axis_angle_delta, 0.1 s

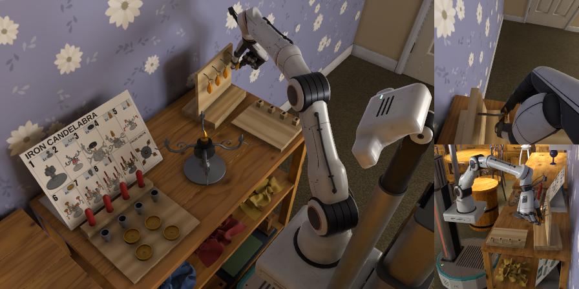R 725 -399 185, 42 22 -88, -21 -92 -33, 5, tips 21 46 176, 23 83 178, 9 62 91, -14 58 81, -31 58 73. Base. Camera -103 727 1154, 44 -53 -72, -76 -65 1

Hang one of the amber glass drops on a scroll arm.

position: -2.0 0.9 1.3; rotation: -0.03 0.07 1.00 3.8; gripper: 0.0; thumb: 0.1 0.9 -0.3; index: 0.1 -0.9 -0.3; middle: 0.0 0.1 -0.1; ring: 0.0 0.1 0.0; little: 0.1 0.0 0.0
base: 0.0 0.0 0.0
